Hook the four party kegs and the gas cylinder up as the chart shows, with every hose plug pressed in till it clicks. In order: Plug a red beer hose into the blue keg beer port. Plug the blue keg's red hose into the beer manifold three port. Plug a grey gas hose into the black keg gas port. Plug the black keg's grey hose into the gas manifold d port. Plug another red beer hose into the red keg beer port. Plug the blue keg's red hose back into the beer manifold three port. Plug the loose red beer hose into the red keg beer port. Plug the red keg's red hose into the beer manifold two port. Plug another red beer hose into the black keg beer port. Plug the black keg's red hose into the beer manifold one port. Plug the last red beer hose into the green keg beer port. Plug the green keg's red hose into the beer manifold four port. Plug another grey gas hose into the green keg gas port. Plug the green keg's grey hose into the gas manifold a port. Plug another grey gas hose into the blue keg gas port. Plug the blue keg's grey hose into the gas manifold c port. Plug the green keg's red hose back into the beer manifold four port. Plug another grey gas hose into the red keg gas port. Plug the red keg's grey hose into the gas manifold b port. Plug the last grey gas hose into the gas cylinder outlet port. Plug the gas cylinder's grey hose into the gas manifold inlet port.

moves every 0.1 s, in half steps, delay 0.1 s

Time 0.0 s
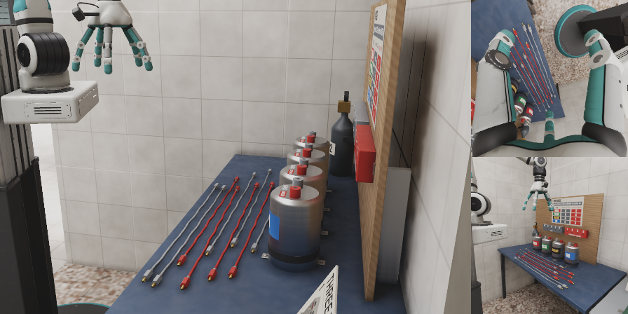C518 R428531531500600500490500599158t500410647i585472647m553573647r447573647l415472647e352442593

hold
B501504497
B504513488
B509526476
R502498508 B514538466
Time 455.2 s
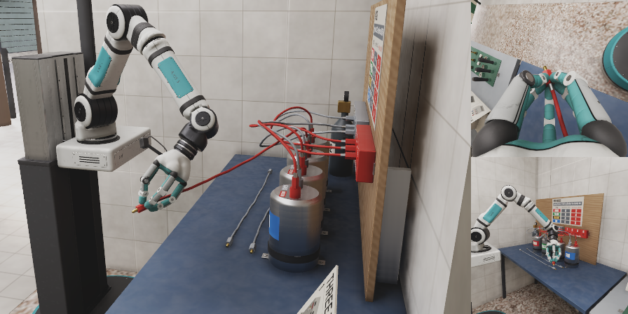C518 R448615514445571457556570544015t500486647i513496648m509513648r490513648l487496647e423507594

Rt500508495i488504493m492489493r509488492l511503493
Rt500513493i482506488m488484489r512483488l517505489
Rt500513493i481506487m488484488r513483487l518506488
hold
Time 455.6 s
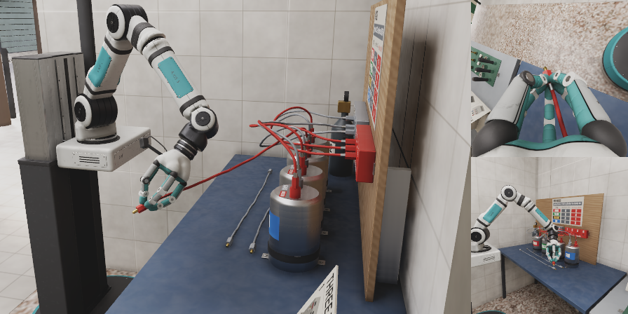C518 R448615514445571457556570544011t500488646i512496647m509512646r491512647l488496646e423507594

Rl517506489
hold
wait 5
R505492501498496497500
R516478504496488493500
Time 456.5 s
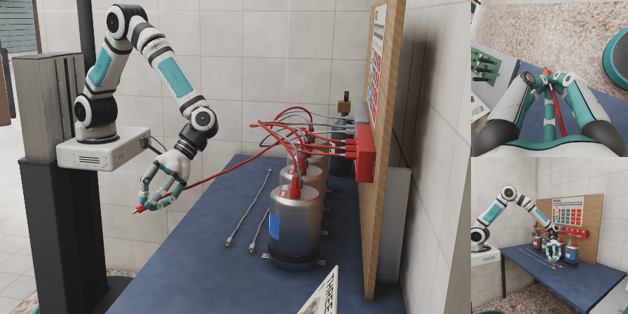C518 R448615514445571457556570544011t500489646i512496647m509512646r491512647l488496646e423507594

R534456506491474489500
R552434509487460482500
R563420512485452479500
R567416512482448478500
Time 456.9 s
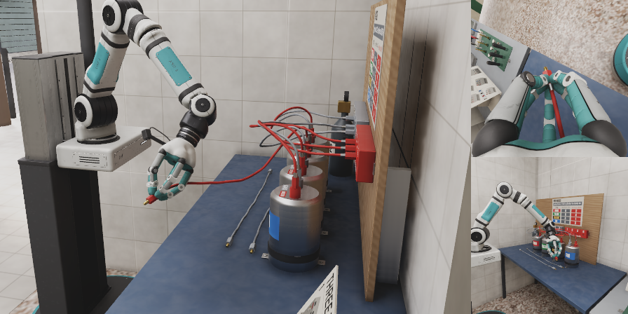C518 R456607515460573444554568550011t500489646i512496647m508512646r491512647l488496646e417501602

R572414511482446478500
R573414510482444478500
R577414508483444480500
R581414508482444481500
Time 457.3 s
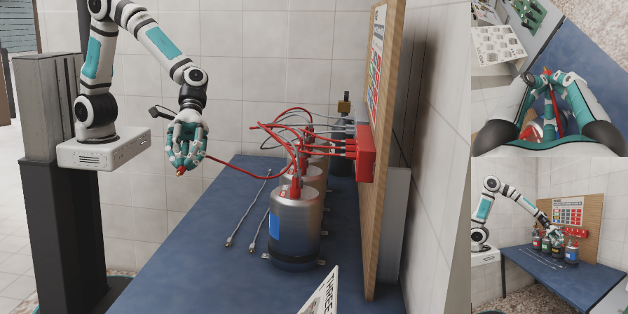C518 R473588517499567426542568561011t500489646i512496647m509512646r491512647l488496646e404493615

R592416506481442483500
R600422504483442487500
R608432502483442491500
R616444499483440494500
